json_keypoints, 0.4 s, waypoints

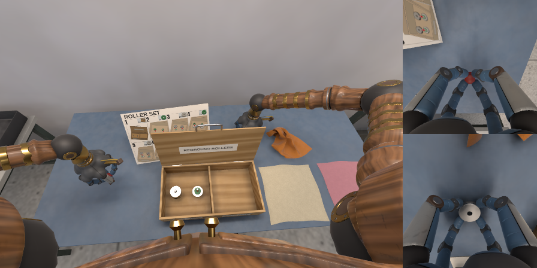R 629 -305 21, 0 0 -100, -71 71 0, 51, tips 0 -35 179, 34 0 180, 0 35 180, -36 0 180. L 380 400 149, 0 0 -100, -71 -71 0, 19, tips 0 19 178, 19 0 179, 0 -20 178, -20 0 178. Base. Camera 104 -4 923, 52 -4 -86, -7 -100 0
{"right": {"points": [629.4, -305.3, 141.4, 654.5, -330.3, 21.4, 604.3, -280.2, 21.4], "thumb": [0.0, -35.3, 179.4], "index": [34.4, -0.5, 179.8], "middle": [0.2, 35.2, 179.6], "ring": [-36.0, -0.2, 179.7]}, "left": {"points": [380.2, 399.9, 269.2, 365.7, 385.8, 149.3, 393.7, 413.6, 149.1], "thumb": [0.0, 19.1, 178.3], "index": [18.8, 0.3, 179.0], "middle": [-0.1, -19.9, 178.2], "ring": [-20.1, -0.1, 178.4]}, "base": [0.0, 0.0, 0.000]}

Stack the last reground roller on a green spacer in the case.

{"right": {"points": [629.7, -304.7, 141.2, 648.3, -324.0, 21.2, 610.8, -286.5, 21.1], "thumb": [0.0, -23.0, 173.2], "index": [14.1, 0.5, 170.7], "middle": [0.2, 15.0, 170.3], "ring": [-14.5, -0.2, 170.6]}, "left": {"points": [380.3, 400.5, 270.0, 371.1, 391.1, 150.0, 389.1, 409.1, 149.9], "thumb": [0.0, 1.6, 168.4], "index": [-8.1, 0.4, 162.0], "middle": [0.1, 4.7, 163.2], "ring": [6.8, -0.8, 161.5]}}
